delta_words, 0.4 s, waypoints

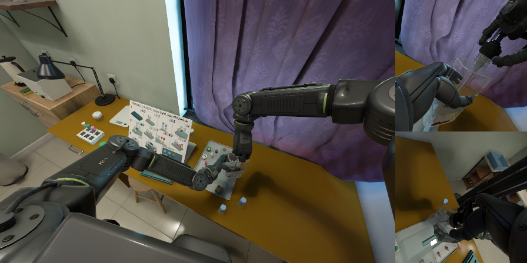R 169 469 307, -2 97 24, 6 24 -97, 42, tips 13 12 105, 20 66 106, 5 66 106, -8 34 55, -18 33 50. L 175 568 305, 97 24 -3, -5 4 -100, 43, tips 14 -15 105, 17 -71 107, 3 -70 106, -11 -69 102, -23 -70 92. Base. Head 14 49. Camera 1529, 0 75 66, 100 0 0

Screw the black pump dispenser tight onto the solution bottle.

R right 2 down 1 away 1 cw 5 close 28t500513498i500490500m500491498r500500499l501500499 L right 0 tipaway 0 close 15t502468489i500508500m501516497r500504499l499501500 B500500500 E499500
